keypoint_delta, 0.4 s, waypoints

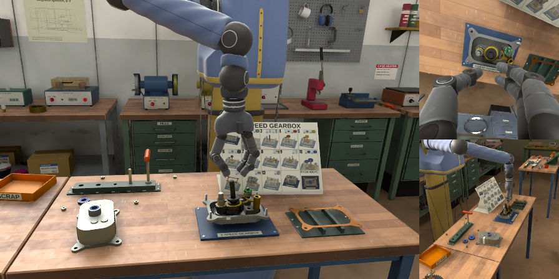R 81 360 842, 6 100 3, 95 -6 30, 26, tips 0 -25 177, 15 24 178, -15 23 178. Base. Camera 552, 1 31 95, 100 -2 0

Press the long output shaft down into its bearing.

R480504493505499501496499498i500500500m500500500 B500500500
